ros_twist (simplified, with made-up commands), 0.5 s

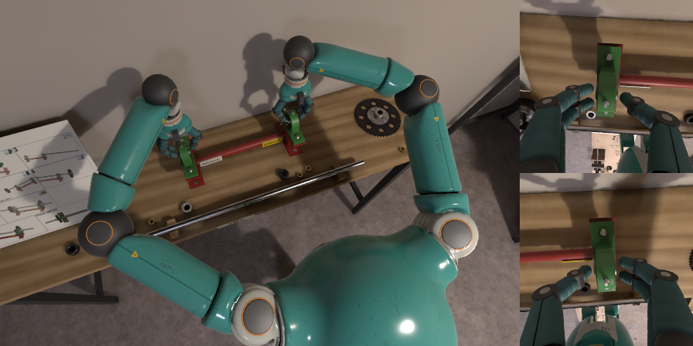R 561 -68 127, -3 -4 -100, -1 -100 4, 39, tips 0 -30 146, 12 26 147, -12 25 147. L 560 274 131, 0 3 -100, -1 -100 -3, 37, tips 0 28 146, 12 -26 147, -12 -26 147. Base. Camera 108 219 841, 39 -16 -91, -35 -93 1

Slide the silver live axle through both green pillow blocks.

right_twist: {linear: {x: 0.000, y: 0.000, z: 0.100}, angular: {x: 0.00, y: 0.00, z: 0.00}}
right_gripper: {position: 0.040}
right_thumb: {thumb_x: 0.000, thumb_y: 0.002, thumb_z: -0.001}
right_index: {index_x: 0.000, index_y: 0.000, index_z: 0.000}
right_middle: {middle_x: 0.000, middle_y: 0.000, middle_z: 0.000}
left_twist: {linear: {x: 0.000, y: -0.001, z: 0.100}, angular: {x: 0.00, y: 0.00, z: 0.00}}
left_gripper: {position: 0.040}
left_thumb: {thumb_x: 0.000, thumb_y: 0.000, thumb_z: 0.000}
left_index: {index_x: 0.000, index_y: 0.000, index_z: 0.000}
left_middle: {middle_x: 0.000, middle_y: 0.000, middle_z: 0.000}
cmd_vel: {linear: {x: 0.000, y: 0.000}, angular: {z: 0.000}}
